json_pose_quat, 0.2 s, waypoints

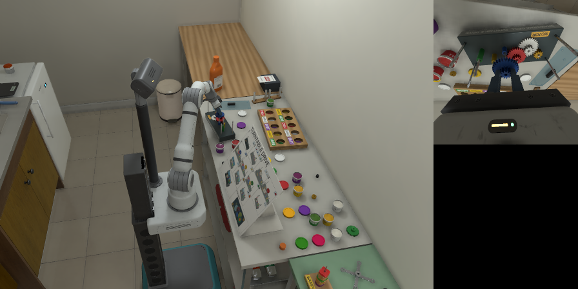R 377 592 149, 37 8 -93, -18 98 1, 21. Base. Camera -1 -1125 1462, 15 72 -67, 98 -20 1
{"arm": {"position": [0.377, 0.592, 0.149], "rotation": [0.191, -0.089, 0.977, 0.022], "gripper": 0.021}, "base": [0.000, 0.000, 0.000]}

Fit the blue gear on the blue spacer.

{"arm": {"position": [0.377, 0.592, 0.139], "gripper": 0.017}}
